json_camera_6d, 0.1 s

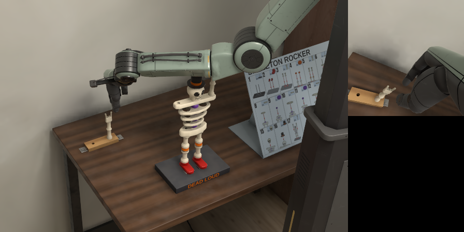R -189 -41 1816, -5 76 65, -26 -64 72, 10, tips 19 35 149, 21 77 150, 8 52 90, -13 48 80. Base. Camera 1216, 3 -80 -60
{"arm": {"position": [-0.189, -0.041, 1.816], "rotation": [-0.963, 0.136, -0.231, -0.264, -0.637, 0.724], "gripper": 0.010, "thumb": [0.019, 0.035, 0.149], "index": [0.021, 0.077, 0.150], "middle": [0.008, 0.052, 0.090], "ring": [-0.013, 0.048, 0.080]}, "base": [0.000, 0.000, 0.000]}

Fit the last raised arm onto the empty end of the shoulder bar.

{"arm": {"position": [-0.194, -0.037, 1.821], "rotation": [-0.963, 0.135, -0.233, -0.264, -0.637, 0.724], "gripper": 0.010, "thumb": [0.019, 0.036, 0.149], "index": [0.021, 0.077, 0.150], "middle": [0.007, 0.052, 0.090], "ring": [-0.013, 0.048, 0.080]}, "base": [0.000, 0.000, 0.000]}
